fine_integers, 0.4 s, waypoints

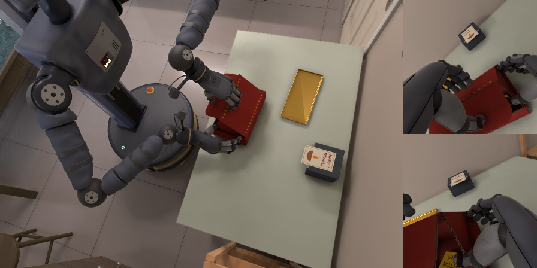R 567 -79 69, 48 73 -48, 86 -51 8, 69, tips 14 5 124, 21 90 126, 4 88 125, -12 88 121, -27 88 110. L 527 -20 160, 8 -1 -100, -100 6 -8, 56, tips 15 -11 124, 21 -82 125, 4 -82 125, -12 -83 121, -27 -84 110. Base. Camera 737 -380 989, -27 26 -93, 92 36 -16
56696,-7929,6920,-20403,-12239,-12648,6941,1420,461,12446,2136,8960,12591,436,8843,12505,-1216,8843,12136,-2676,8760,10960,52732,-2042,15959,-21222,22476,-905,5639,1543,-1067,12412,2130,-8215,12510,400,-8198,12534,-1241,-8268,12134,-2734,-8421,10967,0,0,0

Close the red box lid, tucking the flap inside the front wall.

56759,-7906,6787,-20510,-12053,-12311,5302,2055,738,12504,1695,8373,12575,438,8842,12509,-1213,8846,12132,-2733,9005,10895,52958,-2024,16315,-21182,22457,-976,5927,1465,-830,12520,2126,-8232,12511,404,-8187,12530,-1238,-8244,12144,-2709,-8354,10921,4,0,-1
